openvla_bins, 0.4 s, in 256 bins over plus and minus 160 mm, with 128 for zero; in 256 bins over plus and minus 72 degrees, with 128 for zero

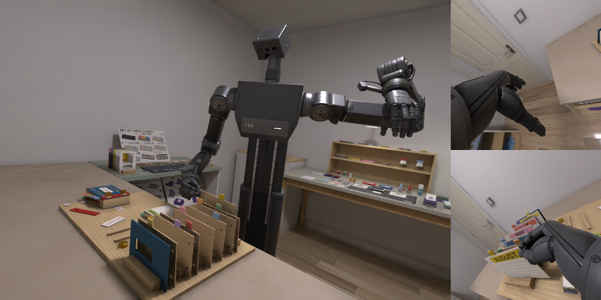R -95 156 849, 71 33 -62, -66 2 -75, 0, tips 13 35 103, 19 44 105, 5 44 105, -8 34 51, -17 33 46. L 429 -45 609, -10 99 12, 29 -8 95, 81, tips 13 10 103, 18 -89 104, 3 -90 105, -11 -90 102, -24 -88 86. Base. Camera 400, 10 -99 -12

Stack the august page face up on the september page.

72 97 174 131 129 126 0 128 129 129 128 128 127 128 128 128 128 128 127 128 128 127 128 128 128 128 128 128 255 128 128 128 128 128 128 128 128 128 128 128 128 128 128 128 128 128 128
